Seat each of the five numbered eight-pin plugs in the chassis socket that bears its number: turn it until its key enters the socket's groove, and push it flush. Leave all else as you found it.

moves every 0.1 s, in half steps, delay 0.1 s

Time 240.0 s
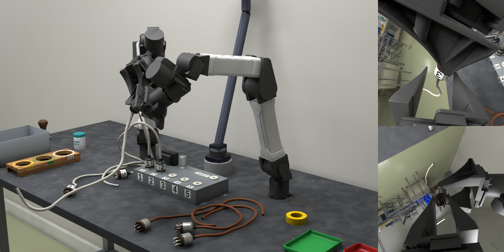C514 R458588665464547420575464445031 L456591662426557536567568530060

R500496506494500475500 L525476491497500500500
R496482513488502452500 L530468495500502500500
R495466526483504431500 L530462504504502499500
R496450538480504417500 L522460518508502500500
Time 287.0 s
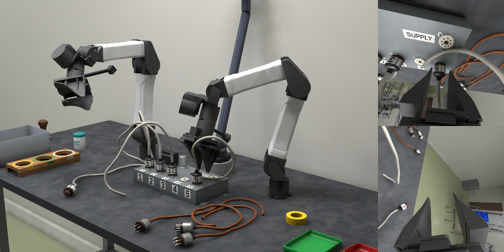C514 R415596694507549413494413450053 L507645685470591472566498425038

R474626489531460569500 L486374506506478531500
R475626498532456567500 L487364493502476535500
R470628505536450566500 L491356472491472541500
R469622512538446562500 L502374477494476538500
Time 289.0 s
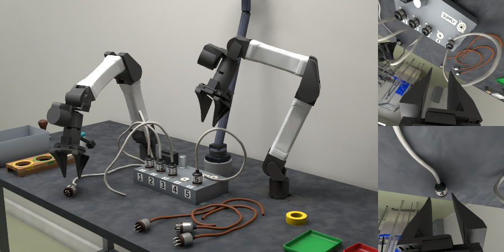C514 R400656696490591459598503482048 L510610689454584472578523442039

R497546492
R498544490
R500542492
R500532494
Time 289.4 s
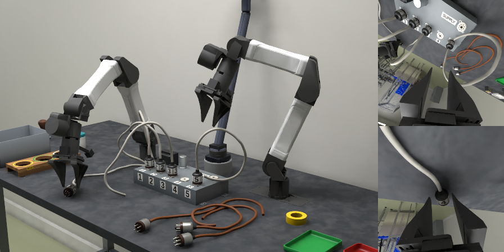C514 R399664694491591459599503483048 L510610689454584472578523442039

R503522497
R503512497
hold
R503508500501498499460
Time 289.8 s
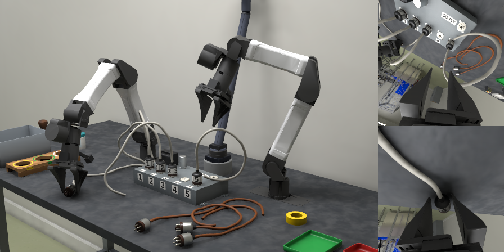C514 R399668693491591459599503483048 L510610689454584472578523442039

R503508500501498499460
R504508499501498499460
R503508497500500500469
hold
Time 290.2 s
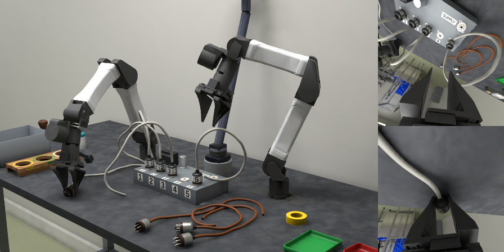C514 R399668693491591459599502484031 L510610689454584472578523442039

hold
R493492499501496501500
R489470497501494501500
R482436496501490501500
R475404498501486501500
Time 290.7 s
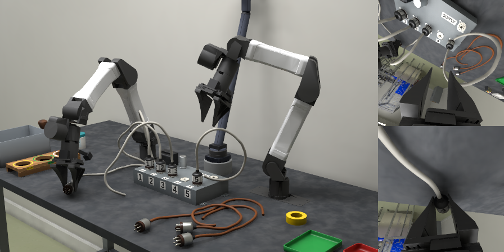C514 R397662694493591460599502487031 L510610689454584472578523442039

R470382505499482504500
R473368510497478506500
R489366512493474510500
R509366506488468516500 L497496500501500501500
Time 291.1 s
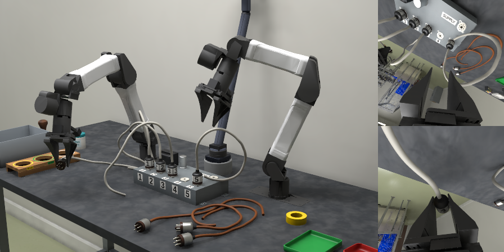C514 R393642695495591459600505500031 L510610689454584472578523442039

R530370495481462520500 L483492503504502504500
R544374481475458526500 L463488509510504510500
R562380471469454532500 L432482518516510518500
R573388465465452536500 L407472524522514527500
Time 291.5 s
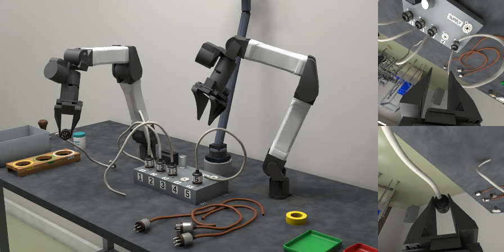C514 R399618692495584446595521524031 L505608690450584477576530442039

R583390466461452537500 L386460523523520534500
R590392465458454537500 L377448515523524539500
R590394473460456536500 L380440503519526544500
R592394480460458536500 L382432492514528549500
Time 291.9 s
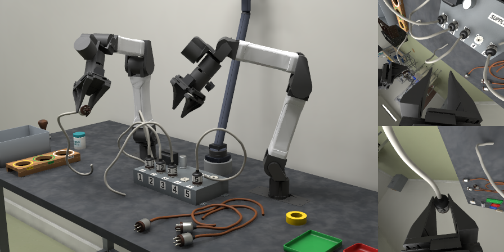C514 R416597685498566425575551543031 L483601694430572499558555439039

R583402492461462532500 L389426482505530552500
R569414500465468527500 L395420473500532555500
R550436503473478522500 L402414463492534557500
R533454504480486514500 L411414451485534561500
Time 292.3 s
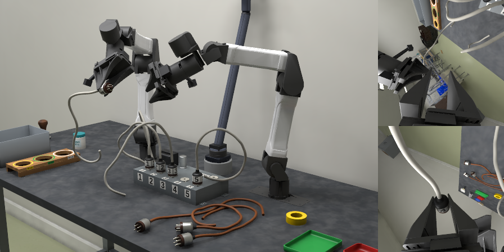C514 R432580684507547412552574544031 L461586691411542518521572434039

R517472503 L430420443478532560500
L450432443475528554508
L471452458478520540500
L485470472485512527500
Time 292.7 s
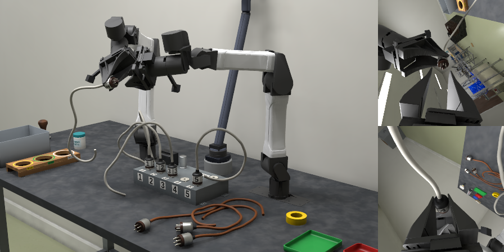C514 R434578684509544410548577542031 L448571680406510534479561424046

L494484486492506514500
hold
L497500497
hold
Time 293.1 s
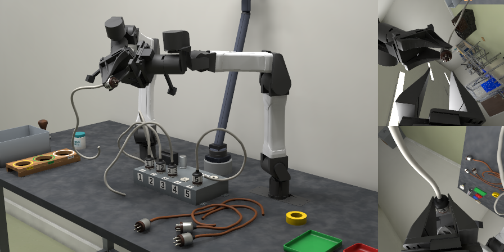C514 R434578684509544410548577542031 L447568678407503537471555422047

hold
hold
hold
hold
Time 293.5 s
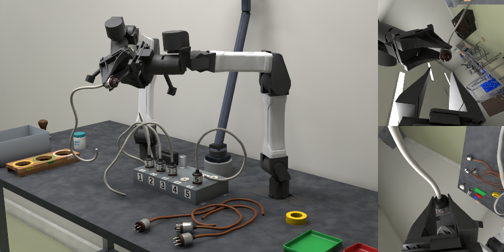C514 R434578684509544410548577542031 L447568678407504537471555422047

hold
hold
hold
hold
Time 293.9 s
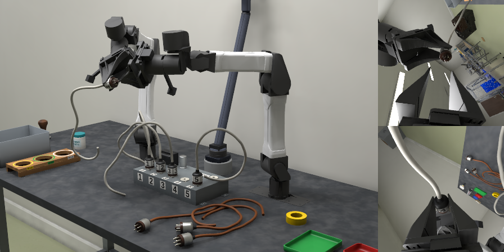C514 R434578684509544410548577542031 L447568678407504537471555422047

hold
hold
L494504500
L486510503
L478520509500500503500
